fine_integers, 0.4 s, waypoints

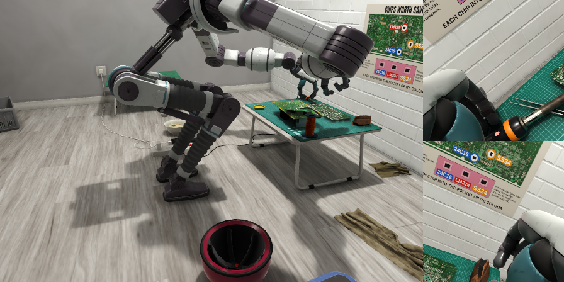R 717 -191 451, 33 12 -94, 94 -16 31, 10, tips 24 37 133, 26 79 135, 8 54 93. L 874 260 305, 4 0 -100, -98 22 -4, 42, tips 21 -27 153, 30 -89 154, 6 -90 154. Base. Camera -276 -1387 843, 28 88 -39, 95 -31 -2
71670,-19054,45084,22468,19480,5029,950,2418,3688,13325,2606,7916,13510,839,5441,9299,87435,25955,30478,-19471,24265,-448,4209,2110,-2708,15306,2984,-8936,15413,598,-8979,15420,0,0,0

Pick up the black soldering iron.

71675,-19055,45081,22497,19477,5008,967,2426,3679,13326,2660,7896,13504,838,5441,9311,87143,25954,30509,-19464,24259,-461,3843,2106,-3064,15344,2984,-8736,15463,598,-8679,15470,-26,2,1
